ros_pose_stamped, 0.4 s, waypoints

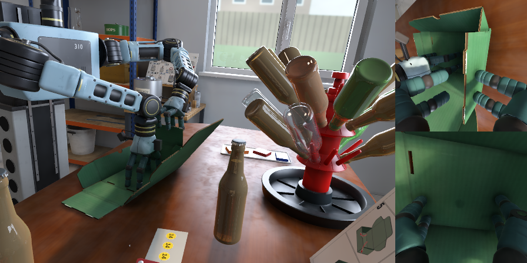R 459 -29 765, 0 0 -100, -14 99 0, 107, tips 18 -62 131, 19 62 131, -19 62 131, -19 -61 131. L 441 110 862, 0 -57 -82, 1 82 -57, 33, tips 19 25 110, 19 -24 109, -19 -25 110, -19 25 110. Base. Camera 907 -622 1136, -41 87 -29, 89 44 7
right_pose: {position: {x: 0.4588, y: -0.0286, z: 0.7648}, orientation: {x: -0.072, y: 0.997, z: 0.000, w: 0.000}}
right_gripper: {position: 0.1072}
right_thumb: {thumb_x: 0.0185, thumb_y: -0.0616, thumb_z: 0.1312}
right_index: {index_x: 0.0186, index_y: 0.0617, index_z: 0.1311}
right_middle: {middle_x: -0.0186, middle_y: 0.0618, middle_z: 0.1312}
right_ring: {ring_x: -0.0186, ring_y: -0.0614, ring_z: 0.1309}
left_pose: {position: {x: 0.4407, y: 0.1096, z: 0.8618}, orientation: {x: 0.004, y: 0.955, z: -0.297, w: 0.000}}
left_gripper: {position: 0.0335}
left_thumb: {thumb_x: 0.0186, thumb_y: 0.0252, thumb_z: 0.1098}
left_index: {index_x: 0.0186, index_y: -0.0245, index_z: 0.1091}
left_middle: {middle_x: -0.0186, middle_y: -0.0246, middle_z: 0.1095}
left_ring: {ring_x: -0.0186, ring_y: 0.0254, ring_z: 0.1097}
base: {forward: 0.0000, left: 0.0000, turn_left: 0.000}

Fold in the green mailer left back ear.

right_pose: {position: {x: 0.4572, y: -0.0275, z: 0.7528}, orientation: {x: -0.072, y: 0.997, z: -0.002, w: -0.001}}
right_gripper: {position: 0.0931}
right_thumb: {thumb_x: 0.0186, thumb_y: -0.0566, thumb_z: 0.1329}
right_index: {index_x: 0.0186, index_y: 0.0620, index_z: 0.1314}
right_middle: {middle_x: -0.0186, middle_y: 0.0618, middle_z: 0.1302}
right_ring: {ring_x: -0.0186, ring_y: -0.0565, ring_z: 0.1330}
left_pose: {position: {x: 0.4416, y: 0.0943, z: 0.8658}, orientation: {x: 0.005, y: 0.954, z: -0.299, w: 0.000}}
left_gripper: {position: 0.0325}
left_thumb: {thumb_x: 0.0186, thumb_y: 0.0253, thumb_z: 0.1105}
left_index: {index_x: 0.0186, index_y: -0.0238, index_z: 0.1092}
left_middle: {middle_x: -0.0186, middle_y: -0.0245, middle_z: 0.1099}
left_ring: {ring_x: -0.0186, ring_y: 0.0251, ring_z: 0.1094}
base: {forward: 0.0000, left: 0.0002, turn_left: 0.001}
